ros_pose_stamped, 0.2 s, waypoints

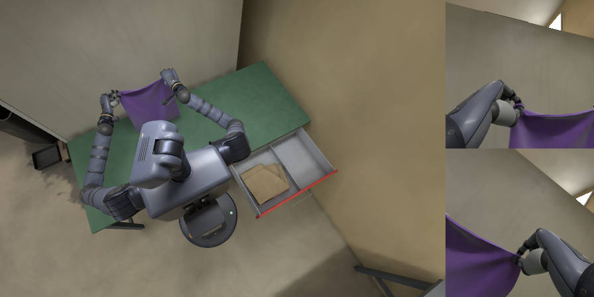R 685 -121 1279, 76 10 -64, 64 9 76, 0, tips 15 42 123, 17 51 125, 6 45 63, -10 43 56, -22 42 51. L 684 130 1279, 57 -72 -40, -71 -19 -68, 0, tips 13 -46 121, 17 -54 124, 7 -45 63, -10 -43 56, -22 -42 51. Base. Camera -177 -26 2183, 33 -19 -92, -47 -88 1
right_pose: {position: {x: 0.6845, y: -0.1210, z: 1.2795}, orientation: {x: 0.595, y: 0.684, z: 0.317, w: 0.277}}
right_gripper: {position: 0.0000}
right_thumb: {thumb_x: 0.0152, thumb_y: 0.0420, thumb_z: 0.1230}
right_index: {index_x: 0.0171, index_y: 0.0511, index_z: 0.1248}
right_middle: {middle_x: 0.0063, middle_y: 0.0447, middle_z: 0.0629}
right_ring: {ring_x: -0.0101, ring_y: 0.0432, ring_z: 0.0558}
right_little: {little_x: -0.0219, little_y: 0.0417, little_z: 0.0511}
left_pose: {position: {x: 0.6840, y: 0.1299, z: 1.2787}, orientation: {x: 0.542, y: -0.637, z: 0.548, w: 0.020}}
left_gripper: {position: 0.0000}
left_thumb: {thumb_x: 0.0126, thumb_y: -0.0460, thumb_z: 0.1209}
left_index: {index_x: 0.0168, index_y: -0.0543, index_z: 0.1240}
left_middle: {middle_x: 0.0067, middle_y: -0.0449, middle_z: 0.0628}
left_ring: {ring_x: -0.0104, ring_y: -0.0432, ring_z: 0.0557}
left_little: {little_x: -0.0218, little_y: -0.0416, little_z: 0.0508}
base: {forward: 0.0000, left: 0.0000, turn_left: 0.000}

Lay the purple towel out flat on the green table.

right_pose: {position: {x: 0.6790, y: -0.1204, z: 1.2745}, orientation: {x: 0.596, y: 0.684, z: 0.317, w: 0.277}}
right_thumb: {thumb_x: 0.0213, thumb_y: 0.0797, thumb_z: 0.0998}
right_index: {index_x: 0.0252, index_y: 0.0129, index_z: 0.0983}
right_middle: {middle_x: 0.0062, middle_y: 0.0444, middle_z: 0.0630}
right_ring: {ring_x: -0.0102, ring_y: 0.0435, ring_z: 0.0556}
right_little: {little_x: -0.0214, little_y: 0.0413, little_z: 0.0516}
left_pose: {position: {x: 0.6778, y: 0.1309, z: 1.2736}, orientation: {x: 0.540, y: -0.643, z: 0.543, w: 0.019}}
left_thumb: {thumb_x: 0.0206, thumb_y: -0.0771, thumb_z: 0.1011}
left_index: {index_x: 0.0246, index_y: -0.0185, index_z: 0.1004}
left_middle: {middle_x: 0.0066, middle_y: -0.0449, middle_z: 0.0627}
left_ring: {ring_x: -0.0106, ring_y: -0.0435, ring_z: 0.0555}
left_little: {little_x: -0.0212, little_y: -0.0412, little_z: 0.0511}
base: {forward: -0.0001, left: 0.0000, turn_left: 0.000}
